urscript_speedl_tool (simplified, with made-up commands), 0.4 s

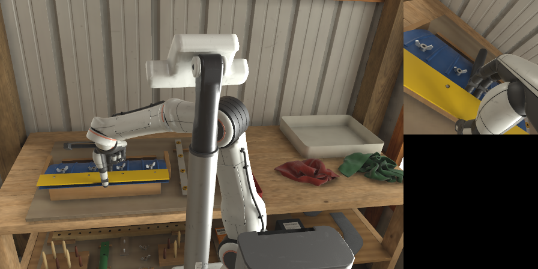R -307 750 1063, 0 100 3, -19 -3 98, 57, tips 22 26 177, 33 104 178, 8 104 178, -14 61 79, -31 59 72. Base. Camera 861, 3 47 88, 100 -6 0

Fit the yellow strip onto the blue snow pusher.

speedl(in_tool([-0.001, 0.000, 0.014, -0.02, -0.02, 0.00]), a=5)
rq_move(177)
set_thumb([0.000, 0.000, 0.000])
set_index([0.000, 0.000, 0.000])
set_middle([0.000, 0.000, 0.000])
set_ring([0.000, 0.000, 0.000])
set_little([0.000, 0.000, 0.000])
set_base([0.000, 0.000, 0.000])
